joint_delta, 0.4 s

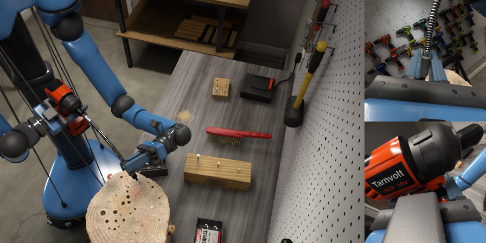R joints -23 31 113 91 -91 -6, 386 159 445, -42 91 0, 79 36 -49, 67. L joints 25 32 80 104 -93 77, 625 233 344, 28 -94 20, -73 -35 -58, 21. Torso joints 738. Base. Camera 1134 203 1214, -55 24 -80, 42 91 -2

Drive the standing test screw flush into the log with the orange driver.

R508472585512493592497 L493483557497482419517 B500500500
